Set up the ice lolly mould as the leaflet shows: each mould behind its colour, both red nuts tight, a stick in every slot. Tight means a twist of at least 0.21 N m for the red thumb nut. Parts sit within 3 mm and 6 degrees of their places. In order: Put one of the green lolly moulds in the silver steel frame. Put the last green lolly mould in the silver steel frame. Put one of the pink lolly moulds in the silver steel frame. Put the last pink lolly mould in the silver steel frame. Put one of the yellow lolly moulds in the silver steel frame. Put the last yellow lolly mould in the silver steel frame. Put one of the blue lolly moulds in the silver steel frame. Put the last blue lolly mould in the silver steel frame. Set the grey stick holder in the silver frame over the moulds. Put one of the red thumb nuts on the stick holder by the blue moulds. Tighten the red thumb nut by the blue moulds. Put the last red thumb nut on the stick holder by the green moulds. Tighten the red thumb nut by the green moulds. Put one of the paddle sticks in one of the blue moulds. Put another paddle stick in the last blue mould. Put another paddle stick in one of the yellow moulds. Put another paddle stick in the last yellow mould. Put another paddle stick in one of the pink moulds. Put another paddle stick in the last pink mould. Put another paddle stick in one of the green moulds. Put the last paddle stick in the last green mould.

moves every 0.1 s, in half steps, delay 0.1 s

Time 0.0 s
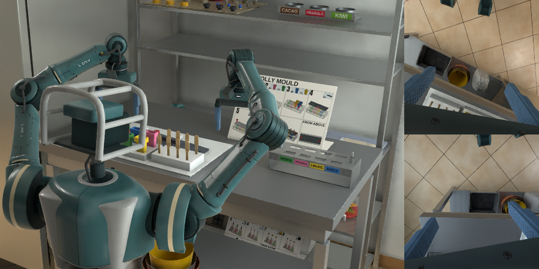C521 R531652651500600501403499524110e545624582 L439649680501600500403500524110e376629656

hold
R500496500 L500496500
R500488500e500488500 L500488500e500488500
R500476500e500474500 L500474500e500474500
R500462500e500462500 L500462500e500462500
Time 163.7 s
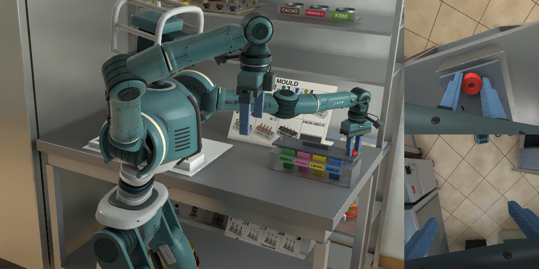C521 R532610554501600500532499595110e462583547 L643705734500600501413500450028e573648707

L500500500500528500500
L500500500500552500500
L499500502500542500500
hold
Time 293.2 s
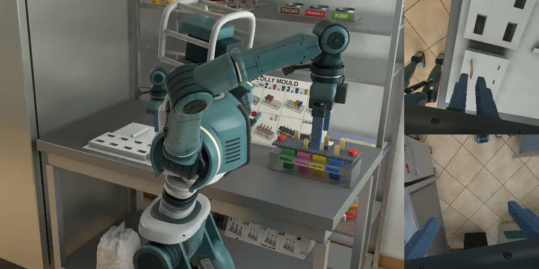C521 R568610535501600500532499595110e498582528 L463697766499600500548500587014e538645763

L500542500
L500548500
L500540500
L500524500
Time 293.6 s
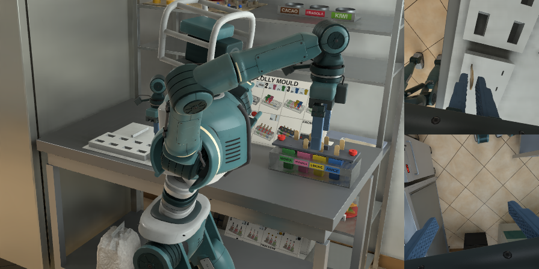C521 R568610535501600500532499595110e498582528 L463706766499600500548500587014e538646763

L500510500
hold
hold
L500500500500500500486
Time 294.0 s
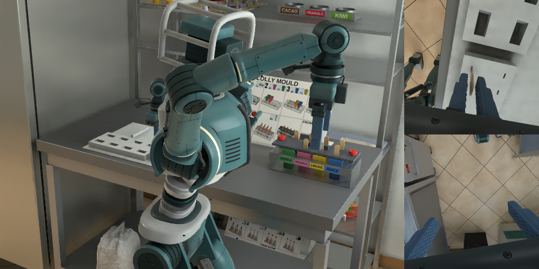C521 R568610535501600500532499595110e498582528 L463708766499600500548500587014e538647763

hold
hold
hold
hold
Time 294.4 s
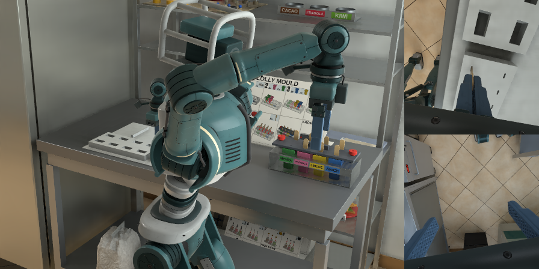C521 R568610535501600500532499595110e498582528 L463708766499600500548500587001e538647763

hold
L500486500
L500466500
L503434499
L506408501
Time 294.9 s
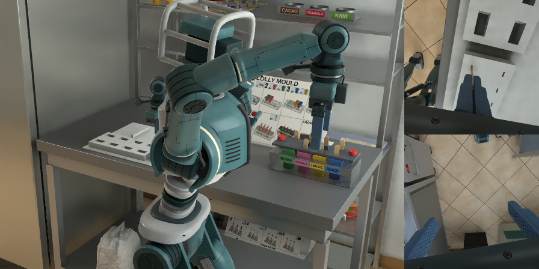C521 R568610535501600500532499595110e498582528 L463705766499600500548500587001e538646763

L521398499
L538400497
L564418494
L584440494
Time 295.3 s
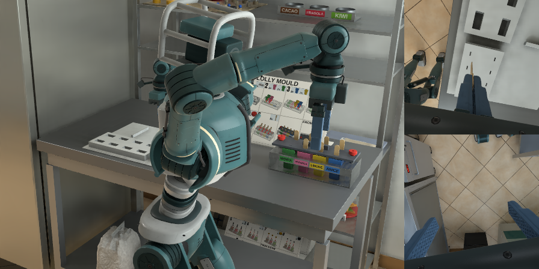C521 R568610535501600500532499595110e498582528 L468682765499600501548500588001e545642762

L600466493
L607484492
L610496491
L611500490
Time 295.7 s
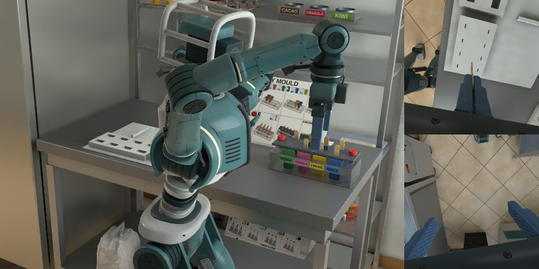C521 R568610535501600500532499595110e498582528 L487676764499600501548500588001e560639758

L611500490
L610500491
L610500491498500499500e593488415
L611500490e584480406
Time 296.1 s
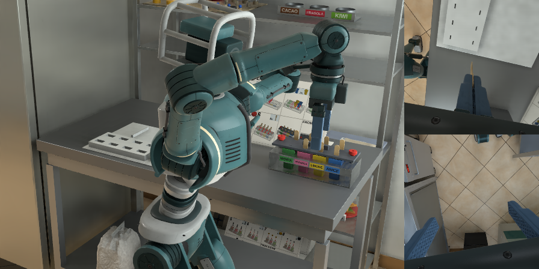C521 R568610535501600500532499595110e498582528 L513676762498600501548500588001e587636739

L611500490e575470397
L610498491e565478396
L610498491e552490399
L610500491e541484398
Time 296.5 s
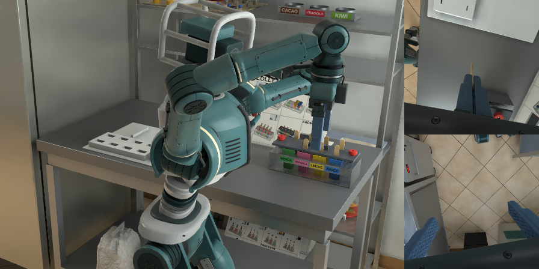C521 R568610535501600500532499595110e498582528 L536676760498600501548500588001e601632717

L610500491e534488398
L613498490e526502405
L610498491
L610500491e510496424
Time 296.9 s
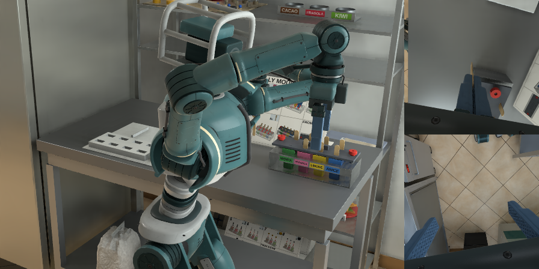C521 R568610535501600500532499595110e498582528 L556676758498600501548500588001e606631702

L608500490e503480428
L606502491e501488442
L589512494
L565522495
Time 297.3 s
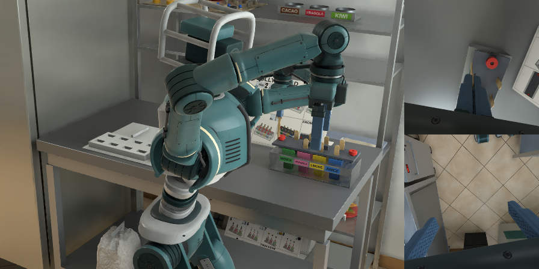C521 R568610535501600500532499595110e498583528 L582676756499600501548500587001e607631685

L535526498
L514524498
L503514499
hold
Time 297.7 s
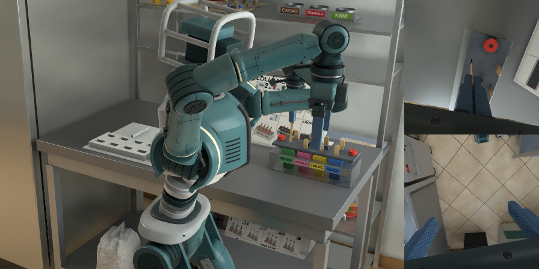C521 R568610535501600500532499595110e498583528 L589682755499600501548500588001e608634682

hold
L497504501
L497510501
L497514501
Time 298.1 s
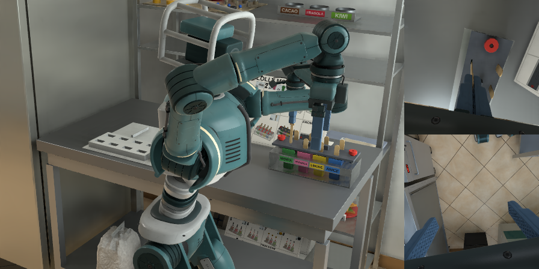C521 R568610535501600500532499595110e498583528 L588683755499600501548500588001e608634683

L498516499
hold
hold
hold
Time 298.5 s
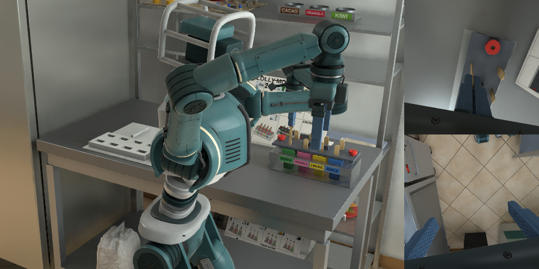C521 R568610535501600500532499595110e498583528 L588685755499600501548500588001e608635682

L500512500
L500528500
L500548500
L499562502
L500560500
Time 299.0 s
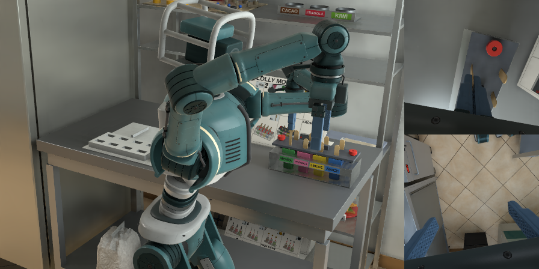C521 R568610535501600500532499595110e498583528 L588690755499600501548500587001e608637682

L500550500
L500534500
L500520500
L500510500
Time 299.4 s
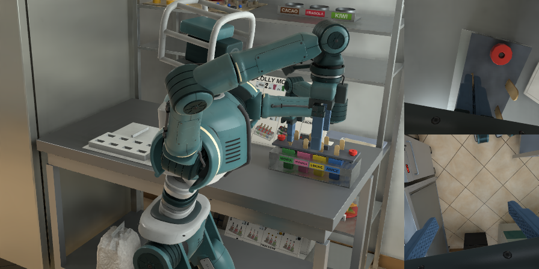C521 R568610535501600500532499595110e498583528 L588701755499600501548500587001e608642683

L500504500500500500514
L500502500500500500513
hold
hold
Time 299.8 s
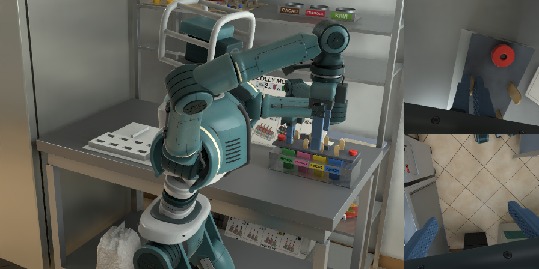C521 R568610535501600500532499595110e498583528 L588702755499600501548500587012e608643683

hold
hold
L500486500
L500470500
L500444500
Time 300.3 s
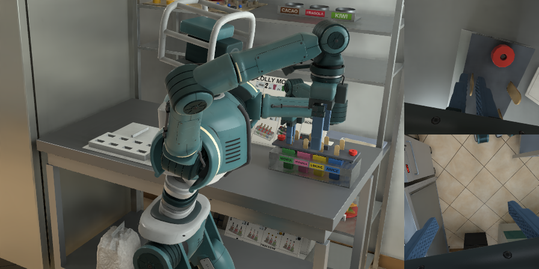C521 R568610535501600500532499595110e498583528 L588701755499600501548500588014e608643683

L499424497500500500540
L494410490500500500540
L488410480500500500540
L477422461500500500540
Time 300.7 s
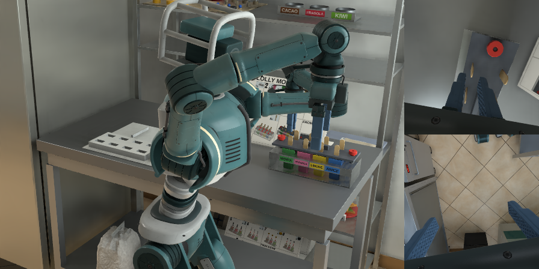C521 R568610535501600500532499595110e498583528 L588687755499600501548499587024e608636682

L471436447497500501540
L470454444497500501540
L475470453500500500540e490476459
L482482466500500500540e488470467
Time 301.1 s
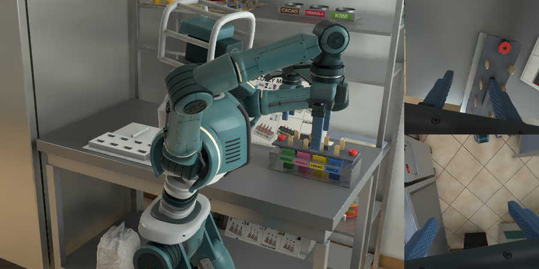C521 R568610535501600500532499595110e498583528 L582673745499600501548500588060e606629675

L489490478499500502540e490472477
L494496490
hold
hold
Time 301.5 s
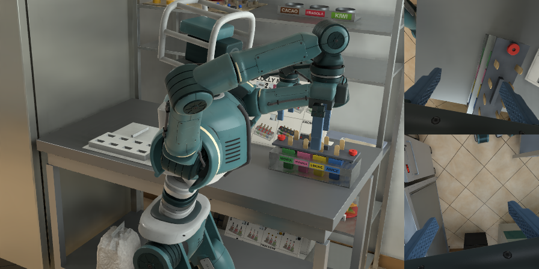C521 R568610535501600500532499595110e498582528 L579670740499600501548500588096e604624669

hold
hold
hold
hold
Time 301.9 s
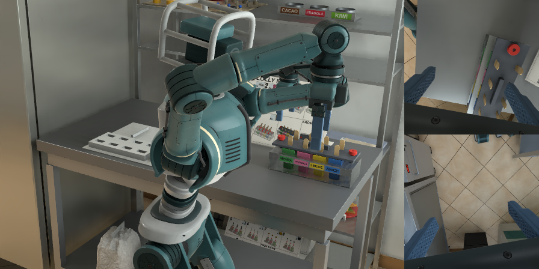C521 R568610535501600500532499595110e498582528 L579670740499600501548500588109e604624669

hold
hold
hold
hold
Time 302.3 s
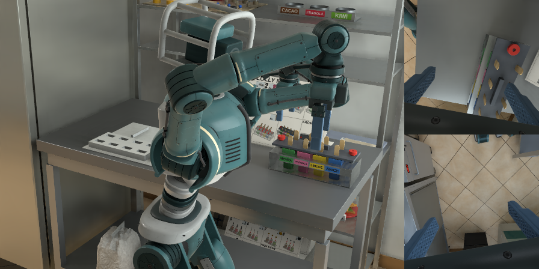C521 R568610535501600500532499595110e498582528 L579670740499600501548500588109e604624669

hold
hold
hold
hold
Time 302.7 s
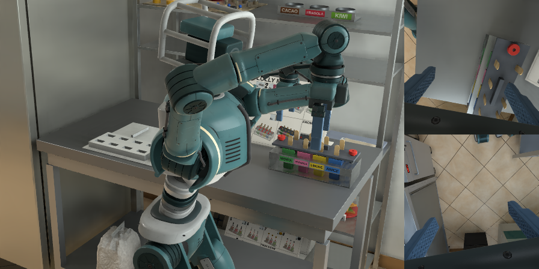C521 R568610535501600500532499595110e498583528 L579670740499600501548500588109e604624669

done
